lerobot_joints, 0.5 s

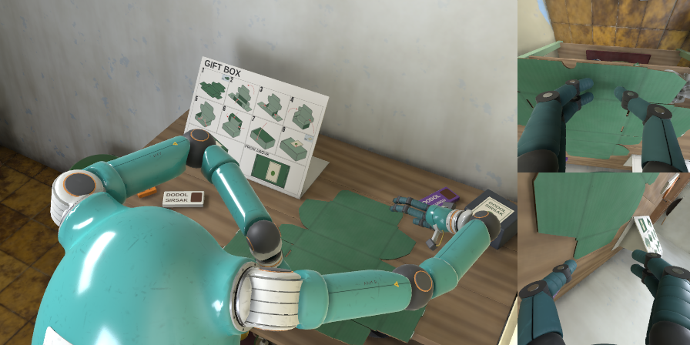R joints 74 53 -24 36 119 -81 -125, 674 -302 838, 27 84 -47, -44 54 72, 80, tips 0 -49 146, 12 48 146, -12 48 147. L joints 111 13 -85 112 69 -86 34, 308 -126 789, 21 -6 -98, 0 100 -6, 29, tips 0 24 145, 12 -23 147, -12 -23 147. Torso joints 396. Base. Camera -581 -607 2032, 65 39 -65, 52 -86 0
{"right_j1.pos": 74.0, "right_j2.pos": 52.7, "right_j3.pos": -24.2, "right_j4.pos": 35.9, "right_j5.pos": 119.1, "right_j6.pos": -81.4, "right_j7.pos": -125.3, "right_grip.pos": 63, "right_thumb_x.pos": 0.0, "right_thumb_y.pos": -48.9, "right_thumb_z.pos": 145.8, "right_index_x.pos": 11.5, "right_index_y.pos": 47.8, "right_index_z.pos": 146.4, "right_middle_x.pos": -11.5, "right_middle_y.pos": 47.9, "right_middle_z.pos": 146.6, "left_j1.pos": 110.8, "left_j2.pos": 13.5, "left_j3.pos": -84.9, "left_j4.pos": 111.8, "left_j5.pos": 68.7, "left_j6.pos": -86.5, "left_j7.pos": 33.8, "left_grip.pos": 23, "left_thumb_x.pos": 0.0, "left_thumb_y.pos": 23.6, "left_thumb_z.pos": 145.5, "left_index_x.pos": 11.5, "left_index_y.pos": -23.0, "left_index_z.pos": 146.8, "left_middle_x.pos": -11.5, "left_middle_y.pos": -22.6, "left_middle_z.pos": 146.8, "t1.pos": 395.9, "forward.pos": 0.0, "left.pos": 0.0, "turn_left.pos": 0.0}

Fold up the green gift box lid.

{"right_j1.pos": 73.1, "right_j2.pos": 52.3, "right_j3.pos": -23.9, "right_j4.pos": 37.1, "right_j5.pos": 118.8, "right_j6.pos": -80.5, "right_j7.pos": -125.1, "right_grip.pos": 63, "right_thumb_x.pos": 0.0, "right_thumb_y.pos": -49.2, "right_thumb_z.pos": 145.8, "right_index_x.pos": 11.5, "right_index_y.pos": 48.1, "right_index_z.pos": 146.4, "right_middle_x.pos": -11.5, "right_middle_y.pos": 48.2, "right_middle_z.pos": 146.6, "left_j1.pos": 108.3, "left_j2.pos": 12.6, "left_j3.pos": -87.9, "left_j4.pos": 110.0, "left_j5.pos": 65.2, "left_j6.pos": -84.5, "left_j7.pos": 33.5, "left_grip.pos": 23, "left_thumb_x.pos": 0.0, "left_thumb_y.pos": 23.7, "left_thumb_z.pos": 145.0, "left_index_x.pos": 11.5, "left_index_y.pos": -22.5, "left_index_z.pos": 146.6, "left_middle_x.pos": -11.5, "left_middle_y.pos": -22.5, "left_middle_z.pos": 146.6, "t1.pos": 395.8, "forward.pos": 0.0, "left.pos": 0.0, "turn_left.pos": 0.0}
